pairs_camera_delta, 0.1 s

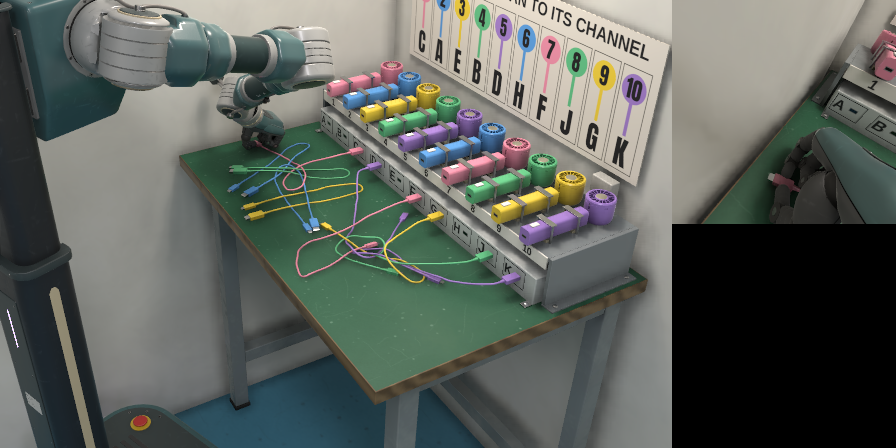R -184 -180 1901, -23 66 71, 75 -34 56, 1, tips 18 35 106, 19 58 108, 7 45 62, -10 43 56, -22 41 51. Base. Camera 892, 0 -83 -55

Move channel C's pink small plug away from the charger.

position x=+0 y=+0 z=+0 grip=-1 thumb thumb_x=+1 thumb_y=+2 thumb_z=-1 index index_x=+0 index_y=-2 index_z=-1 middle middle_x=+0 middle_y=+0 middle_z=+0 ring ring_x=+0 ring_y=+0 ring_z=+0 little little_x=+0 little_y=+0 little_z=+0 | base forward=+0 left=+0 turn_left=+0.0
